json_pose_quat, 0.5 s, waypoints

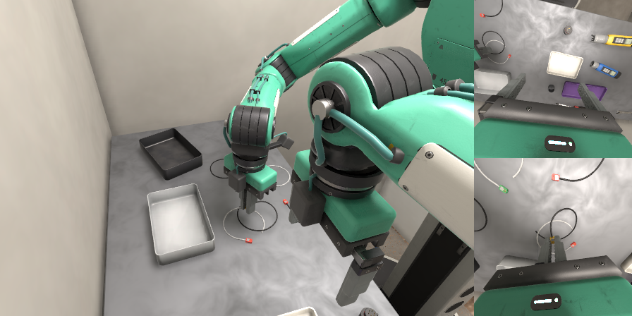R 482 -135 867, 0 1 -100, -42 91 1, 8. L 480 111 1039, 0 0 -100, 0 100 0, 110. Camera 648 285 1350, -25 -75 -61, -95 30 1
{"right": {"position": [0.482, -0.135, 0.867], "rotation": [0.002, -0.214, 0.977, 0.005], "gripper": 0.008}, "left": {"position": [0.480, 0.111, 1.039], "rotation": [0.001, 0.000, -1.000, -0.001], "gripper": 0.110}}

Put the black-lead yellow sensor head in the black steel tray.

{"right": {"position": [0.484, -0.119, 0.872], "rotation": [0.003, -0.269, 0.963, 0.003], "gripper": 0.005}}
